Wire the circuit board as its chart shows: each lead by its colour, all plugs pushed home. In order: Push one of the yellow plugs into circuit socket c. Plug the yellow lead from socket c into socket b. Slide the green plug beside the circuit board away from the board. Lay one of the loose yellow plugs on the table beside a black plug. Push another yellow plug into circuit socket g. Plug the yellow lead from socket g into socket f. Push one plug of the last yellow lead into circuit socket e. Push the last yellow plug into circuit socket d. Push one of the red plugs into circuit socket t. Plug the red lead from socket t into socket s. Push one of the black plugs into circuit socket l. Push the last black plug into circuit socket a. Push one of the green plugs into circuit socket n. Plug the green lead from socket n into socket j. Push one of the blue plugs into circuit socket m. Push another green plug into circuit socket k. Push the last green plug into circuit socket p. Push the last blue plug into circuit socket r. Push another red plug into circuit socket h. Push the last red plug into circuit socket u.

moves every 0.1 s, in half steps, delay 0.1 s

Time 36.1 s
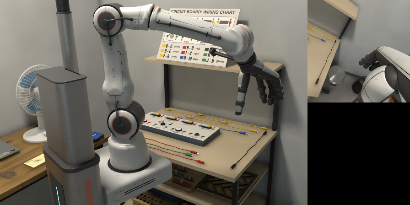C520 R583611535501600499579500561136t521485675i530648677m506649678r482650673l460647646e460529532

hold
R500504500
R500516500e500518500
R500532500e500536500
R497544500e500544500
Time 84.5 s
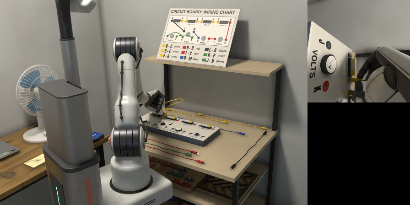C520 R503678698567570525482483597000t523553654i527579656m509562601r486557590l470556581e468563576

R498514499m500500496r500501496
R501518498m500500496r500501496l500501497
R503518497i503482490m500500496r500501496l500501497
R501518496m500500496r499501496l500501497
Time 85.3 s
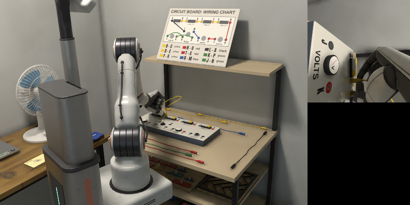C520 R503679698567570525482483597000t520554653i526579655m509562590r486559580l469559573e468564577

hold
R501506496t506517492i503484492
R501496496t502507497i501493497
R501494496t499500500i500499500
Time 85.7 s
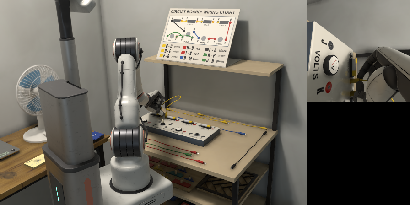C520 R503679698567570525482483597000t521554654i526579655m509564590r486560580l469559572e468564576

R500492497t499499500i500501500
R494482495t500499499i500502499
R488472492t500498499i500502499
R479458490t501495500i499505500m500499503r500499502l500499502
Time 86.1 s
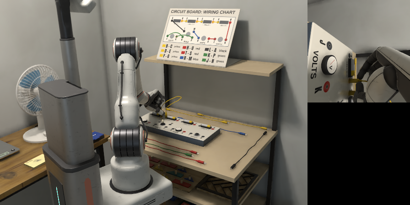C520 R502677698567570525482483597000t520552654i526581655m509564590r486560580l469559572e467562574

R477452490t502495501i499506501m500499508r500498506l500498505
R482466493t503496501m500499508r500499505l501496506
Rt503498501m499500509r500498509l501498507
Rt502499500m500500503l500500505
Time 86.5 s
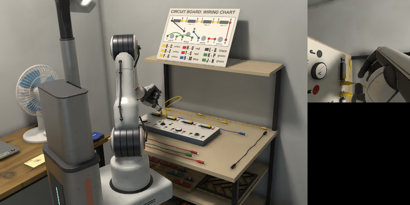C520 R498669696567570525481483597007t522547654i525587656m509562598r486558585l469556578e466560569

Rm500500503r500499506l500501504
R498496499t501498500i500502501m500500503
R485482495496500502500t500492500i499508500r500500502l501500502
R467466493493498505500t500488502i499512500m500500503r500500502l501499501
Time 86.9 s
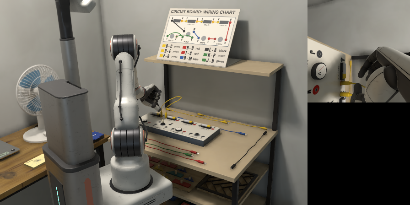C520 R497668696567570524482485597012t524543655i525590657m509562603r486557593l469557583e466559568

R453450491492498509500m500500502l501499501
R448442487490498512500t500495500i499504500m500500502l501499501
R460436479487496512500
R474434472487496512500
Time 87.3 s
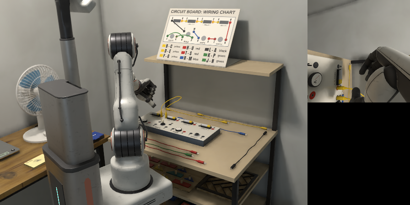C520 R488659694562576521481489598025t524534656i524599656m509562605r486557594l470555584e465556559

R497434463488498514500
R529436454490500512500
R553440448490500512500
R569450444488500511500
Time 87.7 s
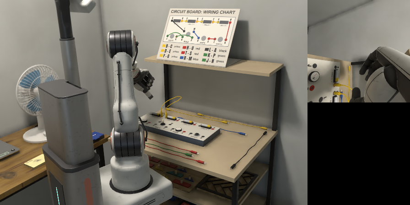C520 R489645685556582516479495598025t524534655i523599656m509562605r486557594l470555585e467552546

R582460441489500509500
R589472442489502509500
R594482443489502509500
R598490444491502508500
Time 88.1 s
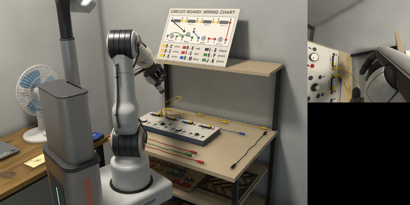C520 R506638673550586510479500598025t524534655i523599656m509562605r486557594l470555585e468551537

R599496446493502508500
R599504446493500508500
R596514450493498505500
R595530457493496505500
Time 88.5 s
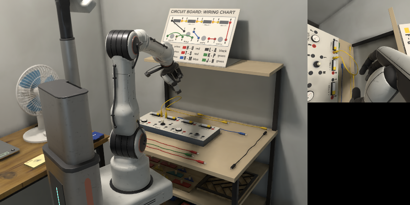C520 R527638661544589507478503598025t524534655i523599656m509562605r486557594l470555585e469551536

R591546468493494508500
R591558480495492509500
R585564494496492507500
R587568503496490507500
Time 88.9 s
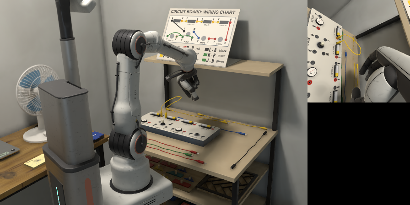C520 R547649656538592505473506596025t524534655i524599656m509562605r486557594l470555585e479553546

R582566509499490507500
R582566512502490507500
R577564511505488507500
R569560509506490505500
